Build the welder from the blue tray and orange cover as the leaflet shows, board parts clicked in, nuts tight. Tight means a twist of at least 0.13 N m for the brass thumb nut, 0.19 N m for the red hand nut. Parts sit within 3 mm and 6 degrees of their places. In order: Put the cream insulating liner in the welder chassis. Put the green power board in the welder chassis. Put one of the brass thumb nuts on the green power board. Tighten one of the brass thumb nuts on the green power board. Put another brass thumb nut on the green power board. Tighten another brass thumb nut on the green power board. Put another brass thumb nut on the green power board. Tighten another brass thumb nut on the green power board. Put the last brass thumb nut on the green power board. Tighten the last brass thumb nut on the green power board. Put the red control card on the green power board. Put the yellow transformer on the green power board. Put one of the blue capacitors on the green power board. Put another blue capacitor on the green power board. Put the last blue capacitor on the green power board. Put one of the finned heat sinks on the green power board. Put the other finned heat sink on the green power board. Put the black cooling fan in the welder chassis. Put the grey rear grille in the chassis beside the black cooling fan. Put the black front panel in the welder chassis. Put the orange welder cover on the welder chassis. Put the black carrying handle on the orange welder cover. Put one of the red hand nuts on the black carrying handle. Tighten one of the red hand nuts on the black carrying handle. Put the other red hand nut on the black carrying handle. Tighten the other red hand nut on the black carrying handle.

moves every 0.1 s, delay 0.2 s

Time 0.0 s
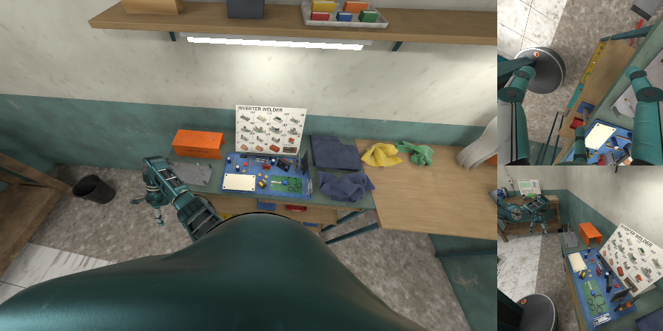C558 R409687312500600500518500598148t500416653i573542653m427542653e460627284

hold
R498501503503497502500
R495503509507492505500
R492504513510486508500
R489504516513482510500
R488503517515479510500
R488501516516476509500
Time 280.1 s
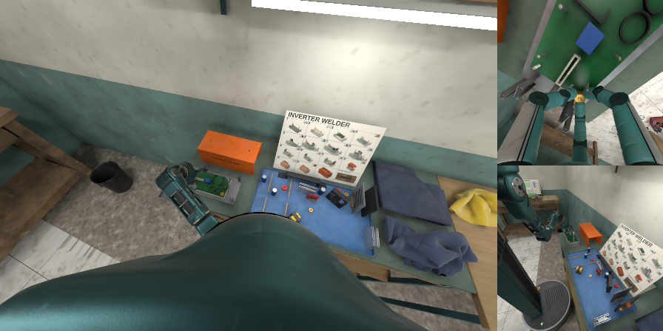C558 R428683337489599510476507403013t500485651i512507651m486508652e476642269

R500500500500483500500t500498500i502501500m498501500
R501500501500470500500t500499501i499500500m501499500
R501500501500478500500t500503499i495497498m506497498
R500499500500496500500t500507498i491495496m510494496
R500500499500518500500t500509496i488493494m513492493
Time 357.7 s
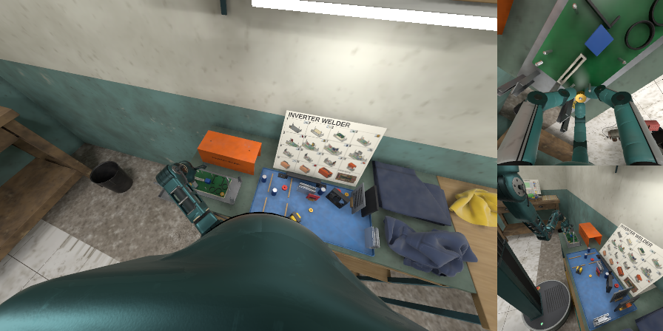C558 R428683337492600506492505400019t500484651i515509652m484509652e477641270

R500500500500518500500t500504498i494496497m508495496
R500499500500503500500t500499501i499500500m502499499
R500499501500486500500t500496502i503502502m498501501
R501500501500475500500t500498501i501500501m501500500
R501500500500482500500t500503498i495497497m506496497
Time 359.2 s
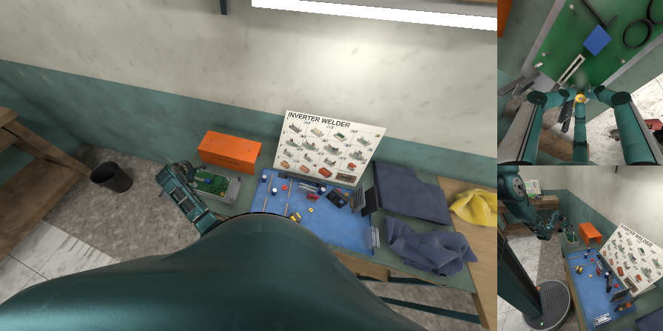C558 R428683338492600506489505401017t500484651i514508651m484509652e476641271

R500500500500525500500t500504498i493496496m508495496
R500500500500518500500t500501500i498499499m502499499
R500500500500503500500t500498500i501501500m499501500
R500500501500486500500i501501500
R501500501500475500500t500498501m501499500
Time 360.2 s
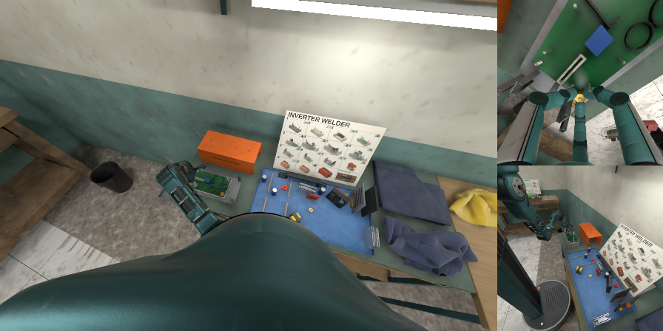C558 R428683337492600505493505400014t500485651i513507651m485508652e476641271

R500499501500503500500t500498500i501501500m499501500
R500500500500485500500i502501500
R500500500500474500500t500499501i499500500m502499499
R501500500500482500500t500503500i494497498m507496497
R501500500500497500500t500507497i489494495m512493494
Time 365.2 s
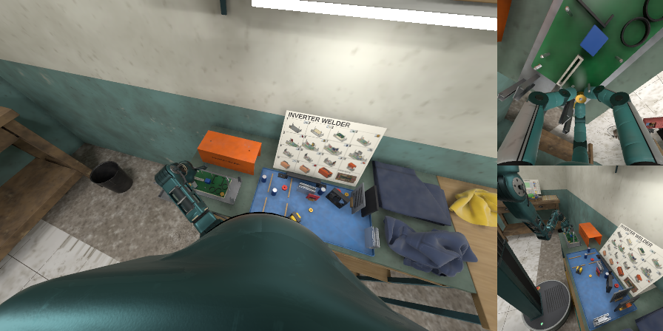C558 R428683338492600506489505401017t500484652i514508652m484510653e476641271

R500500500500526500500t500509496i487493493m514492493
R500500500500518500500t500505497i492495495m510494494
R500500501500503500500t500499500i499500499m504498498
R500500501500486500500t500494501i504502501m499500500
R500499501500475500500i505503501m499501500
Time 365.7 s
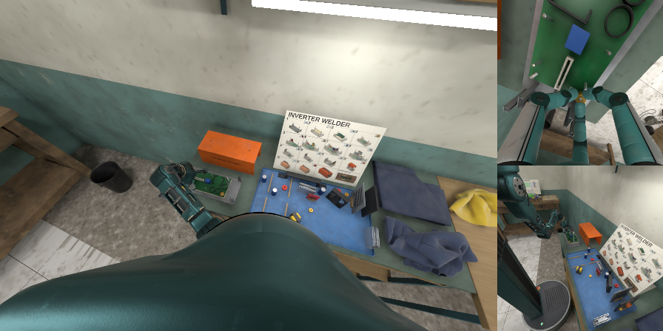C558 R429683337494600507466505406013t500487651i512507651m485509652e473639272

R501500501500481500500t500495501
Rt500498501
R501500500
Ri502501501
Rt500501500
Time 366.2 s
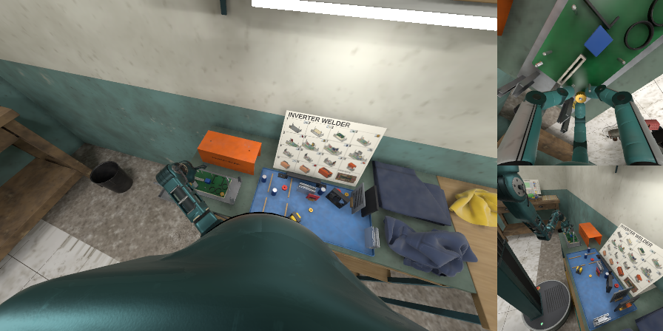C558 R428683338492600505491505400022t500480653i516509652m483510652e476641271

hold
Rt500503500i499499501m502499501
R500500501t500505500i496498501m504498501
Rt500505500i496498500m504498500
Rt500506500i495497500m501500500
Rt500505500i494496499m500500499
Rt500506497i491495495m510494495
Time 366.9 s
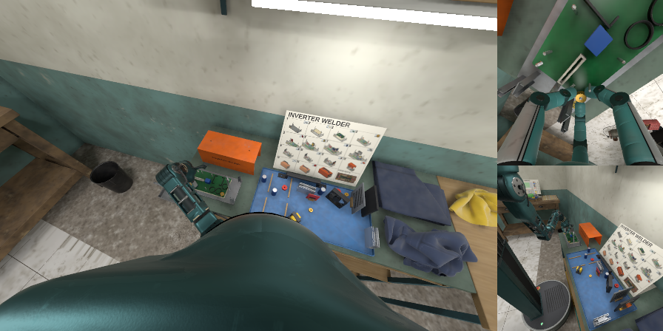C558 R428683338492600505491505401017t500485653i515508653m485509654e476641271

Rt500518489i476486483m526485483
Rt500529479i464479468m538478468
R500500501500501500500t500532476i461478463m541477462
R501500500500508500500t500530478m540477463
R500499500501515500500
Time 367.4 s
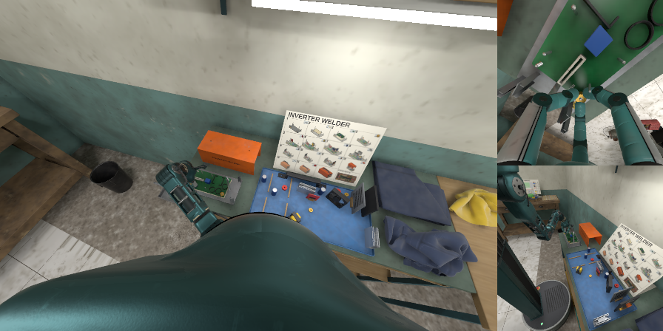C558 R428683338492600505491505401012t500488652i512507652m486508653e476641271

R500499500501517500500i462479465
R500499500500517500500t500526482i465480469m538478468
R500499500500511500500t500529479i462479465m540477464
hold
hold
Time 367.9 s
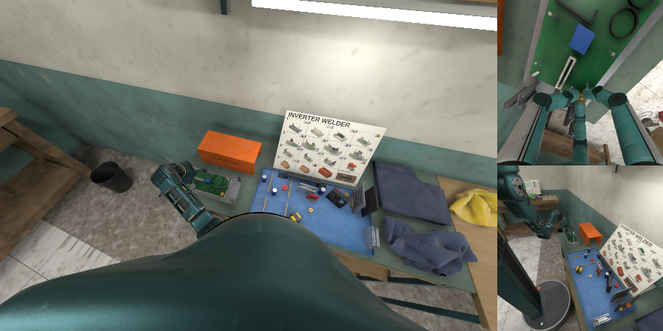C558 R428683338494600507467505406010t500489651i512507652m486508652e473639272

Rt500523485i469483476m532481475
Rt500508496i488493494m512493494
Rt500499500i500500501m500500501
Rt500499500i501500500m499500500
Rt500499499i501501499m499501499
Rt500498500i501501499m499501499
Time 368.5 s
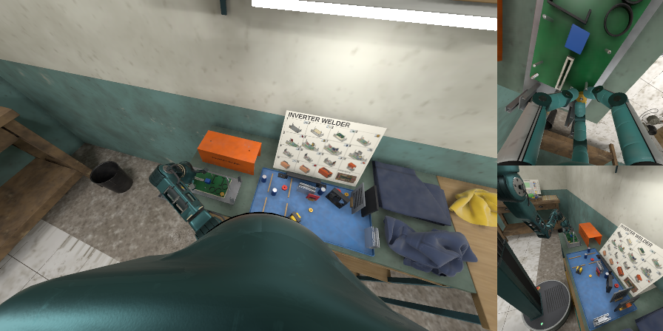C558 R428683338494600508464505407013t500488652i513508653m485509653e473639272

Rt500497499i502501499m498501499
Rt500498500
Rm498501500
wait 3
R500500500500485500500m498501500
R500500500500472500500
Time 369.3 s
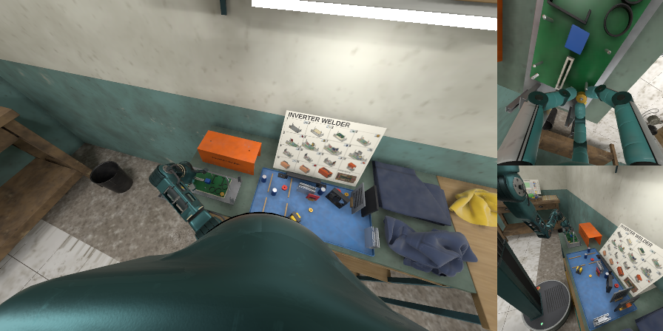C558 R428683338494600508464505407019t500484651i516509652m483510652e472639272

R501500501500479501500t500499500m500500501
Rt500498500m502499500
hold
hold
R500501499
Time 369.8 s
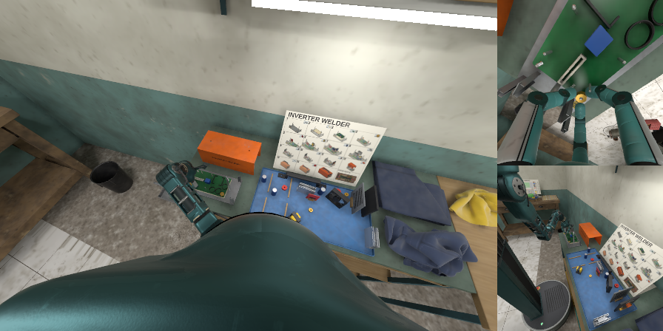C558 R428683338491599506491505401021t500484651i516509652m482511653e476641271

R500501498
hold
hold
hold
R500500499500503499500
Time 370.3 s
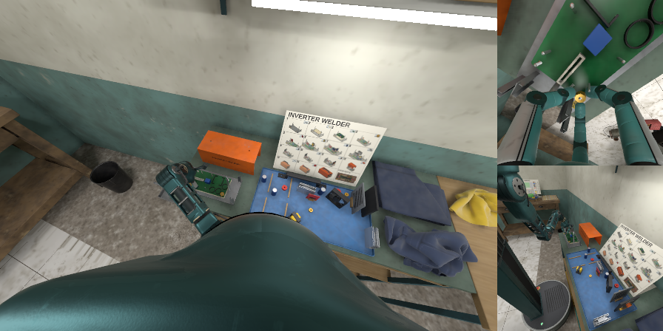C558 R428683337491599506491505401021t500482651i516509652m483510652e476641270

R501500499500505500500t500500501i498499500m502499500
R501500499500503500500t500503501i497498500m504498500
Rm504498500
Rt500504500i497498500m501500500
R500500500t500499500i497498501
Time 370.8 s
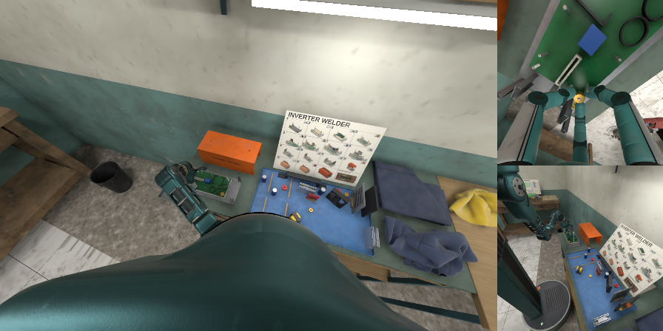C558 R428683337492599506486505401018t500483652i515509652m484509653e476641270

Ri496498500
Rt500502499i499500499m502499499
Rt500515493i485491490m518490490
Rt500527485i472484477m531482477
Ri472484478
R500499500500501500500
R499499500500507500500t500524485m530483477
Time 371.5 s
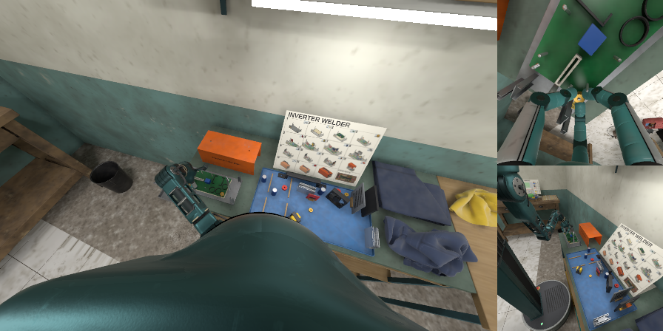C558 R428683337492600506486505401012t500485652i511506651m486508652e476641270

R499499500500514500500t500525484i472484478m531482476
R499499500500517500500i472484477
R500499500500516500500t500528481i469482473m535480471
R500499500500510500500t500531479i466480469m537479467
Rt500532478i465480468m538478466
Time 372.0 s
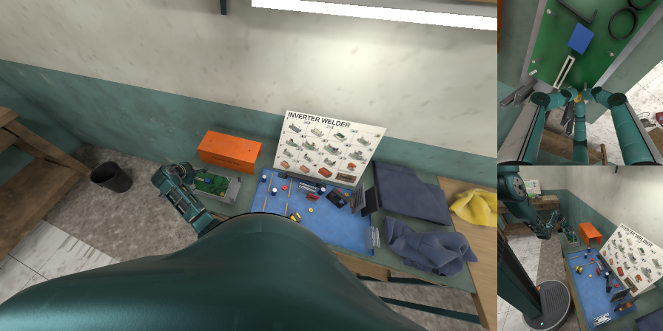C558 R428684337493600507472505404011t500486652i510506651m486508652e474640271

hold
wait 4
R499498501
hold
hold
Rt500517490i480489487m522488486
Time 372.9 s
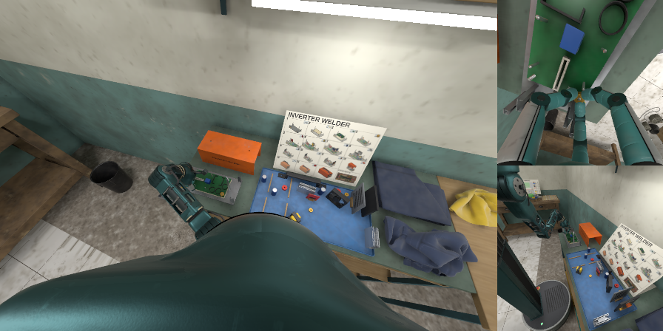C558 R428684337494600508462505408010t500487652i510506651m486508652e472639272

Rt500501500i499500500m501500500
Rt500499500i501500500m499500500
Rt500499500m499501500
R500500500t500498499i500500499m499501499
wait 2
Ri499500499
hold
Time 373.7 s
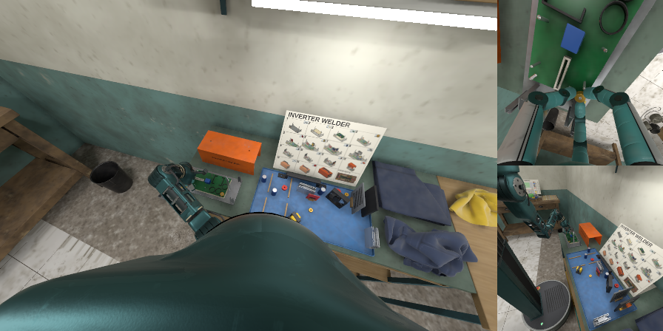C558 R428683337494600508461505408017t500483652i513508652m484509652e472639272

Ri499499498m501500500
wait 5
R500501500i499499500
hold
hold
hold
R501500500500486500500i499500500
R501500500500474500500
R501499501500481500500
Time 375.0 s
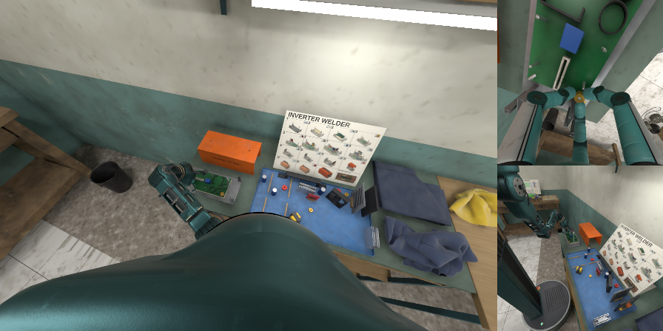C558 R428683337494600508461505408017t500483652i513507650m484509652e472639272

R500499501500493501500
hold
hold
R500500500
hold
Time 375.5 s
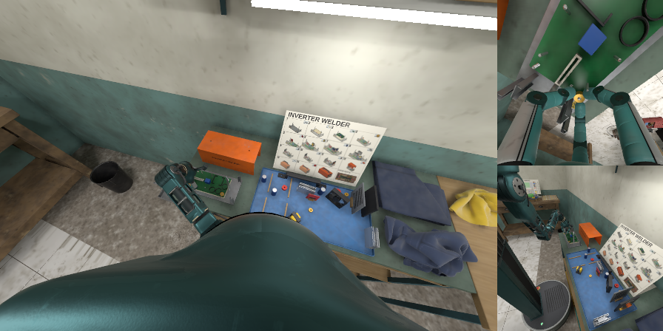C558 R428683337492600506486505401017t500483652i513507651m484509652e476641271

Ri500500501
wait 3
R500500501t500501501i499499501m501499501
Rt500503501i497498501m503498501
Rt500504500i501500500m504498500
Rt500505500m500500499
Rt500506497i491495495m509495495
Rt500518490i475486484m524486485
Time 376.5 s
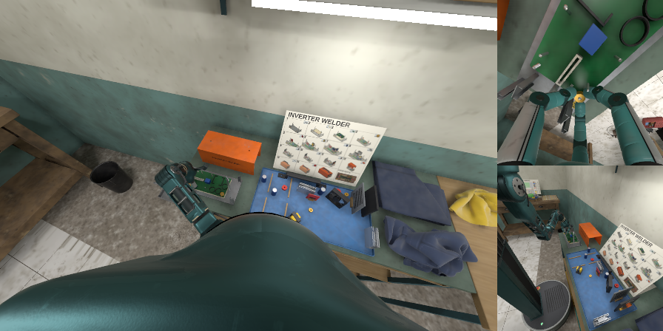C558 R428683337492599506486505401016t500484653i513507653m485509653e476641271

R500500500500501500500t500523485i468482476m531482477
R500500500500507500500i470483478
R499499500501514500500t500522486m531482477
R499499500501517500500t500522486i471483477m532482475
R499499500500516500500t500525483i467482472m535480471
R499499500500510500500t500528481i464480468m538478467
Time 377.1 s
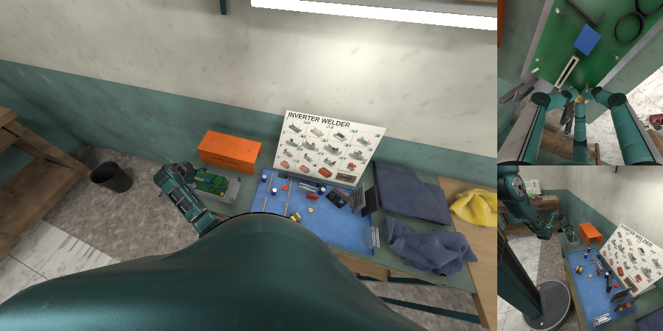C558 R428684337492600506479505402011t500488651i510506651m486508652e474640271

Rt500530479i463479466m539478465
R499499501500501500500
Ri463480466
Rt500524485i470484477m532482476
Rt500509496i489494494m512493494
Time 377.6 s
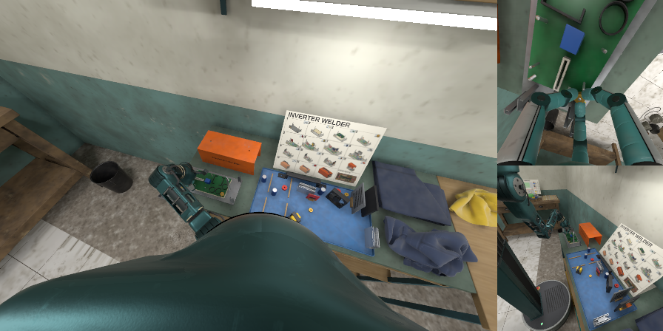C558 R428684337494600508461505408010t500487651i510506651m486508652e472639272

Rt500499500i500500501m500500501
Rt500499500i501500500m499500500
Rt500499499i501500499m499501499
Rt500499499i501500499m499501499
hold
R500500500t500499500i499500499
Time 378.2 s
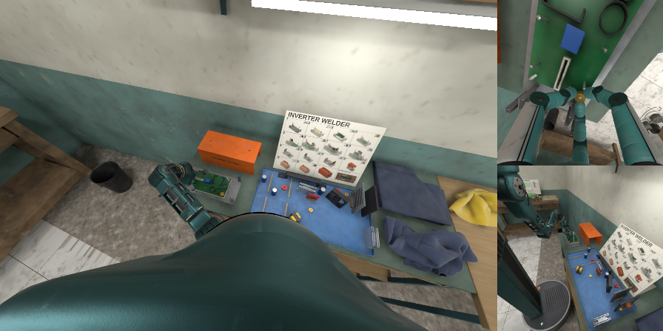C558 R428683337494599508461505408016t500485652i513507652m484509653e472639272

hold
hold
R500500500500486500500i499499499
R501500500500474500500
R501500501500481500500m501500500
R501500501500493500500i498499499
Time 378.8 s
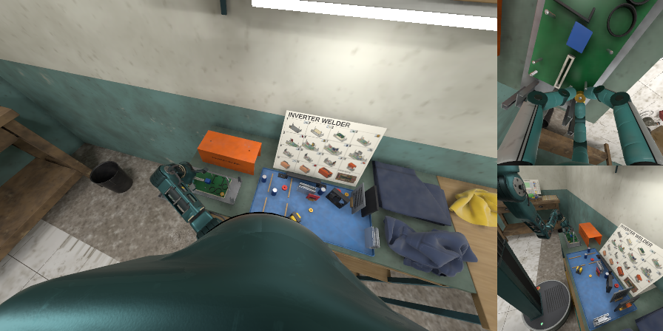C558 R428683337493600507469505405018t500484651i514508652m483510652e473640272

R500500500i499499500
hold
hold
hold
Rt500503501i502501501m504498500
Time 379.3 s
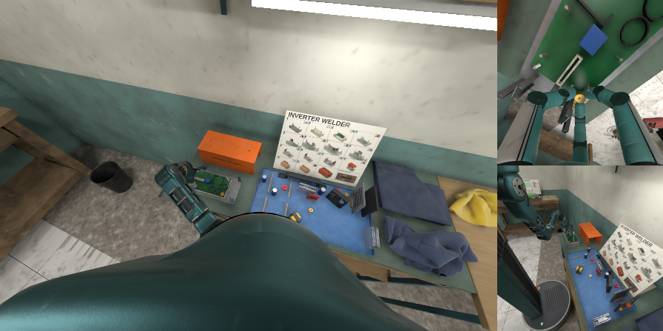C558 R428683337492600506486505401017t500483651i513508652m484509652e476641271

hold
R499500500500507500500t500503501m499500500
R500500500500514500500t500505497i492496496m508495495
R500501499500517500500t500518489i476486485m524486484
R500500499500516500500t500523485i471483478m530483478
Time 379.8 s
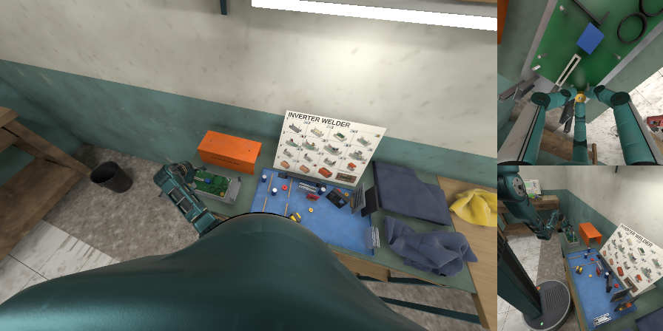C558 R428683337492600506482505402016t500485653i515508652m485509653e475641271

R500499500500510500500t500522486i473485480
Rt500523485i473484479m530483477
R500499500t500525483i470483475m533481473
Rt500528481i467481471m536479469
Rt500523485i472484478m530482477
Rt500508496i490494494m511493494
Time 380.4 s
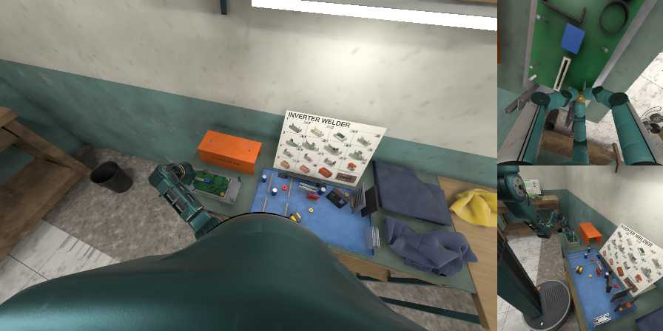C558 R428684337494600508461505408011t500487651i511507651m486508651e472639272

Rt500499500i501500500m499500500
Rt500499500m499501500
Rt500499500i501500500m499501500
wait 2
Rt500500499
Rm501500499
Ri499500499
hold
R500500500500497500500
R500500500500485500500
R500500500500475500500
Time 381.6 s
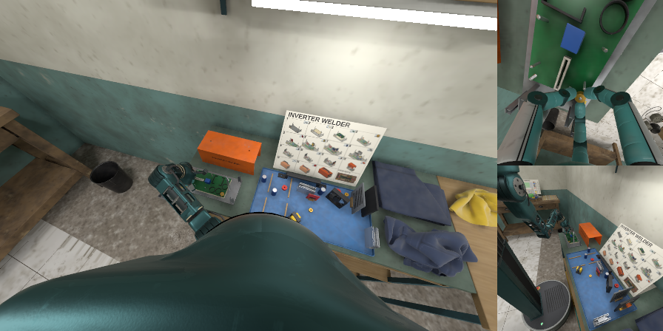C558 R428683337494599508461505408017t500484651i514508651m484509651e472639272

R501500500500482500500t500501500
Ri499499499
R500500500500499500500i499500500
Rm501499500
Rt500501500
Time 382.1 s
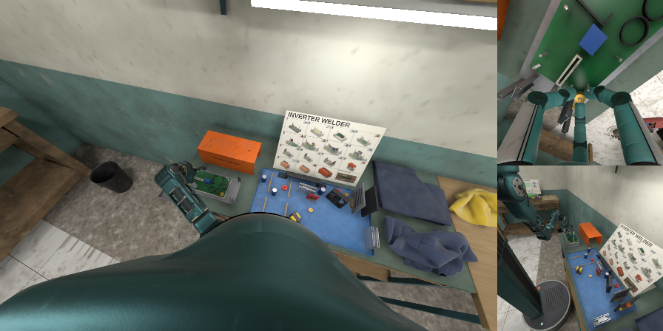C558 R428683337492600506486505401016t500484651i513508651m484509651e476641271

hold
hold
R500500500t500499500i502501500m499500500
Rt500498500
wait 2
Rt500498500i502501500m499501500
Rt500497501i502501501
Rt500497501i502501501m498501501
Ri502501501
hold
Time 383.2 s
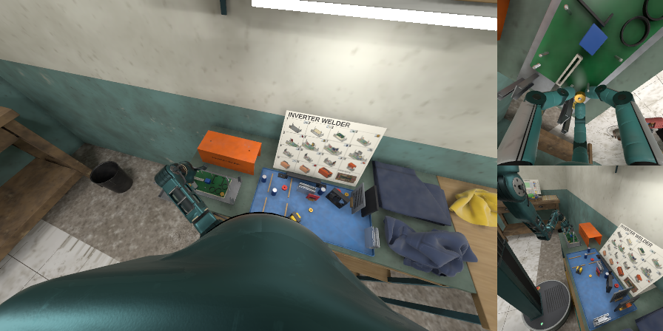C558 R428683337492600506486505401021t500482651i516509651m483510652e476641271

R500498500t500499500
R500492500e500492500
R500483500e501483499
R500477500e500478500
R500474500e500479500
R500476500e500480500
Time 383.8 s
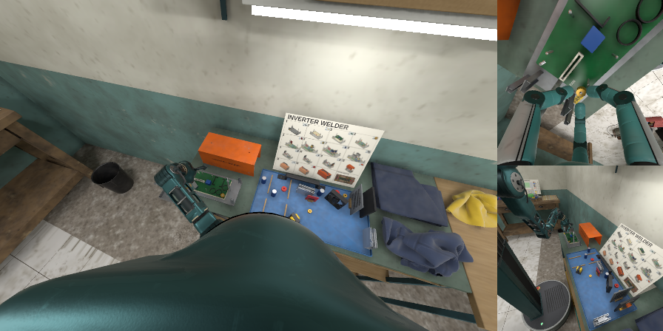C558 R428683337492600506486505401025t500479652i518510652m482511653e476642271

R500480500500500500500e500480500
R500481500e500480499
R500482500e501480499
R500487500e501481499
hold
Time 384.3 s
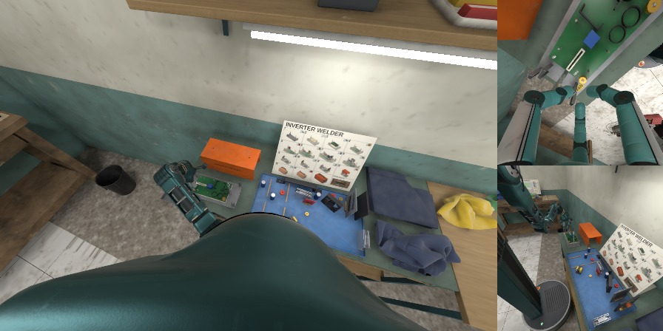C558 R428682337492600506486505401025t500479652i518510652m482511653e476641271

R500499500
hold
hold
R500496500
R501482500
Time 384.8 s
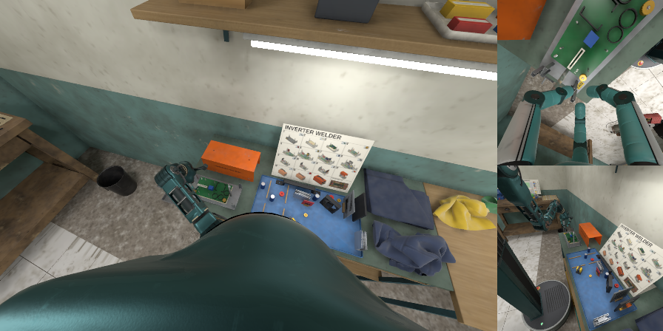C558 R428683337492600506486505401025t500479652i518510652m482511653e476641271

R502467499
R506457498
R514456497500501500500
R531471494499506499500
R545490491498511499500
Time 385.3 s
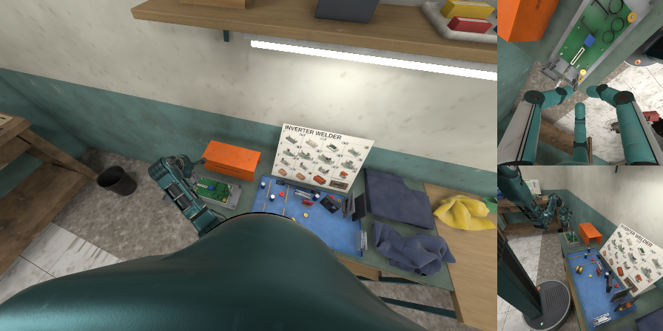C558 R429671337492599506486505401025t500479652i518510652m482511653e474640272

R552503489498512500500
R553508489498511500500
R553510489498511499500
R552510489498511499500
R552510489498511499500
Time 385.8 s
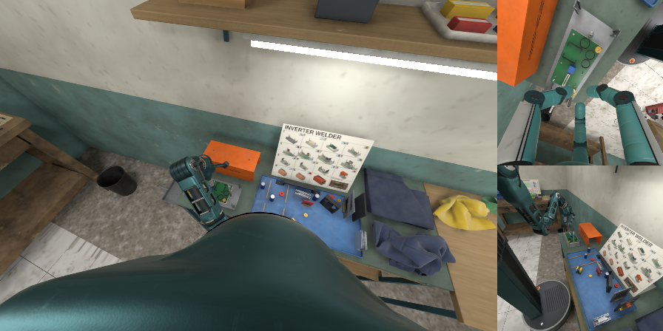C558 R455665332493600505468503405025t500479652i518510652m482511653e484644268

R552510489498511499500
R552510489499511498500
R552509489499510498500
R551509489499510499500
R551509489499511499500
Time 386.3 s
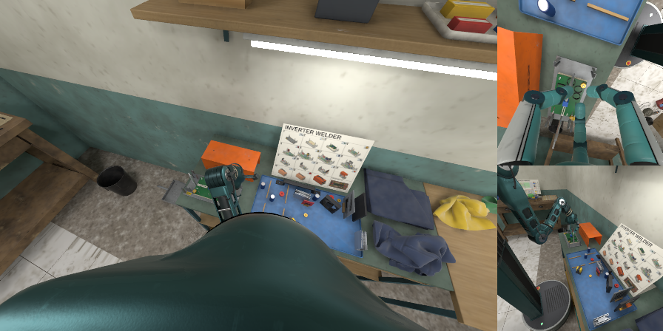C558 R484671326495600504448501414025t500479652i518510652m482511653e497648257

R551510489499511499500
R552510489499511498500
R552509489499511498500
R552509489499511499500
R552510489499511499500
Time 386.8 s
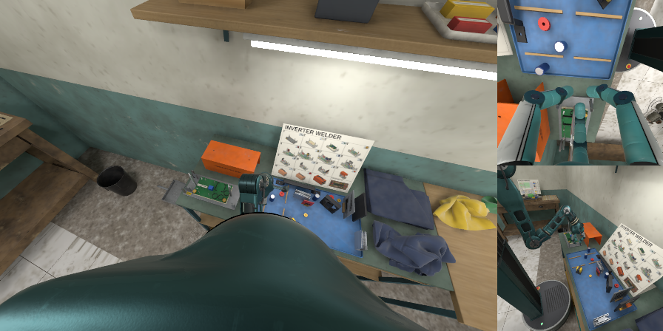C558 R513676320496600503432499427025t500479652i518510652m482511653e502649248

R552510490499510498500
R552509490499510498500
R552509489499511498500
R552510489499511498500
R552510490499511498500
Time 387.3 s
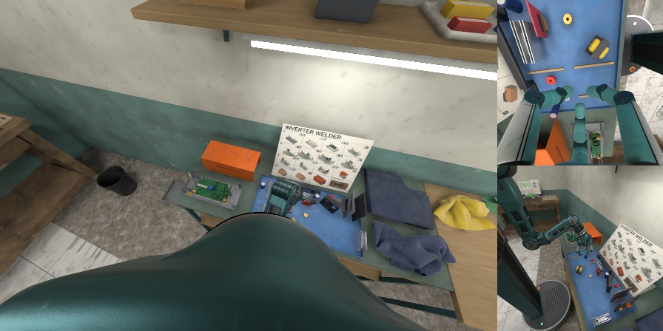C558 R542681314497600501418498442025t500479652i518510652m482511653e504649247

R550513491499511498500
R546519492499510498500
R530528495499506498500
R513533498
R503529500
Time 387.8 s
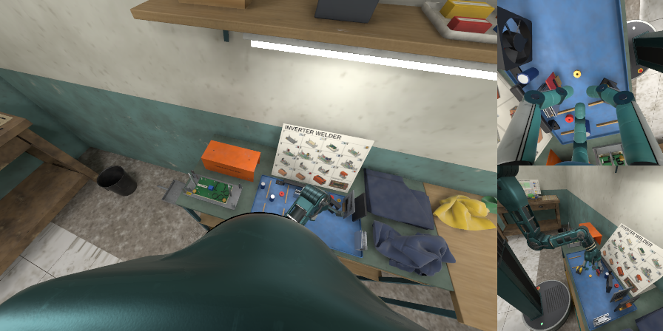C558 R568690309499600500409499459025t500479652i518510652m482511653e510649253

R500521501
R499511501
R500504500
hold
hold
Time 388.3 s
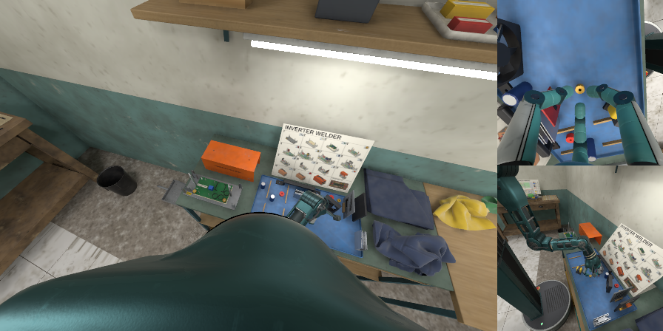C558 R570701308500600500408500460025t500479652i518510652m482511653e510649253

hold
R500507500
R501514500501500500500
R501514500
R500511500
R500506500
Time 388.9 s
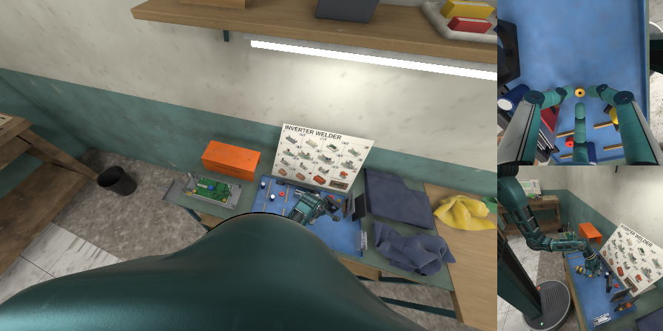C558 R570705308500600500409500460025t500479652i518510652m482511653e510649252

hold
hold
Rt500502500i499499500m503498500
Rt500505500i497498500m505497500
hold
Rt500505500i496498500m504498499
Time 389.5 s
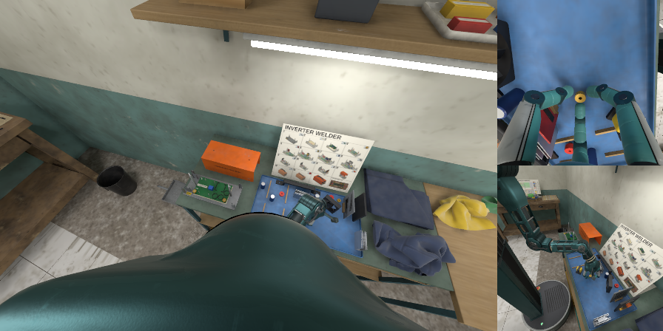C558 R570708308500600501408500460025t500479652i518510652m482510653e510649252

Rt500501500i499499500m501499499
Rt500508496i490494495m511493494
Rt500518490i478487485m523487484
Rt500524485i470483477m530482477
hold
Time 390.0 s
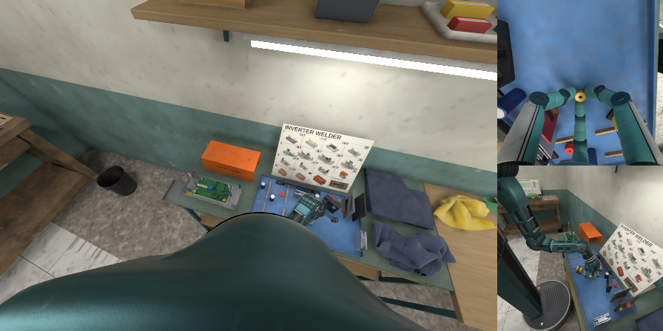C558 R570708308500600501408500460015t500485652i514508652m487508652e510649252

Rt500524485i470483477m529483477
Ri470482476
hold
hold
R498484500m529483477
R494469502i470482476
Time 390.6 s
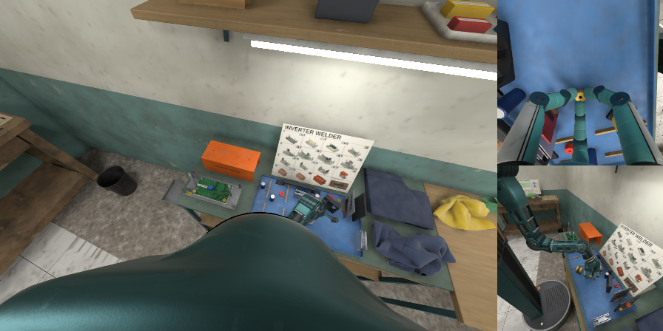C558 R570708308500600501408500460011t500486651i513508651m489506651e510649252

R479470509500501500500
R463477515499503500500
R454481518499503501500
R452484519500503501500
R452485520
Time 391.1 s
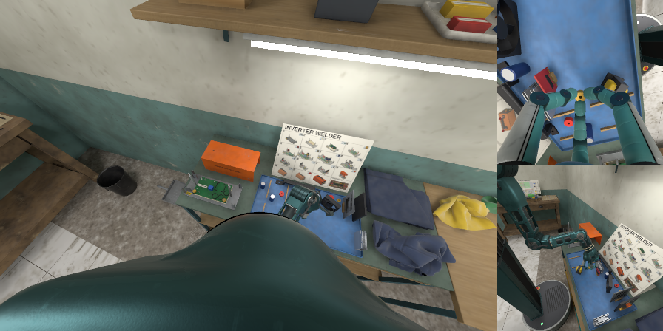C558 R559694313501600500407501462011t500486651i513508651m489506651e507649252

R453485519500502501500
R453485519500503501500
R452485520500503501500
R451485520500503501500
R452485520
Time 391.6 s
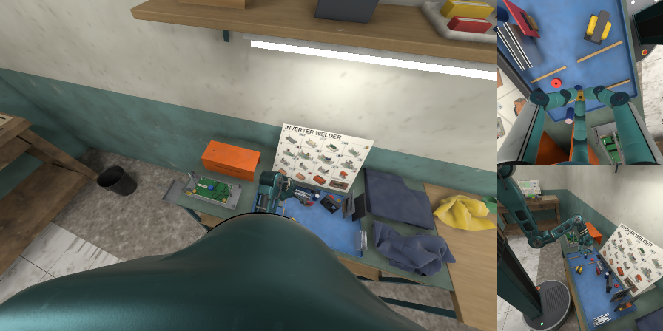C558 R532686323501600501406501467011t500486651i513508651m489506651e504649254

R452485520499502501500
R452485520500503501500
R452485519504503501500i470481476m528484478
R453485518508502502500i470481476
R453485518511502503500t500525484i470481476
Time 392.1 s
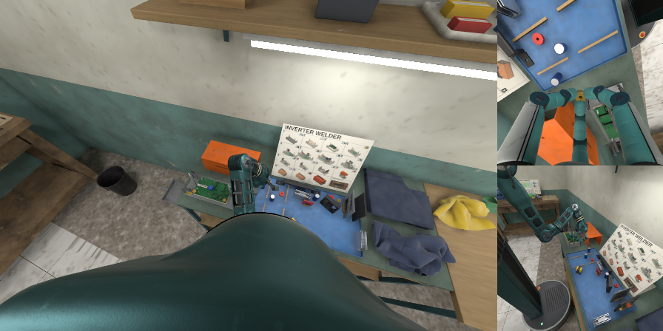C558 R506677333501600502404501471011t500486651i513508651m489506651e499647266

R453487517512502503500i471481476
R454497517508502504500i471481476
R458510517502503504500i471481476
R472529513495502501500i470481475
R486543508491500499500i470481475m529483477
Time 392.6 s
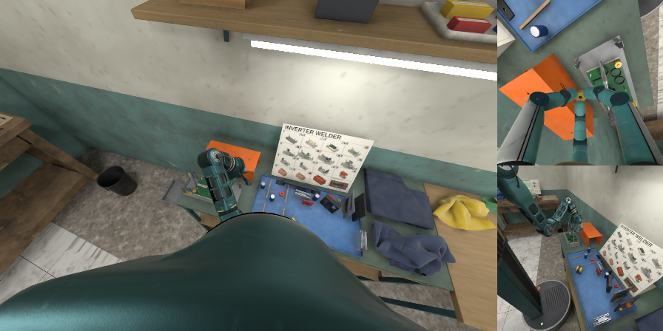C558 R482672342497598519403502475011t500486651i513508651m489506651e490644273

R495545503490500498500i470481475
R499539500491500498500i470481475
R501530499493500499500i470480475
R501521500496500500500i470480475
R500510500i470480475m529483478
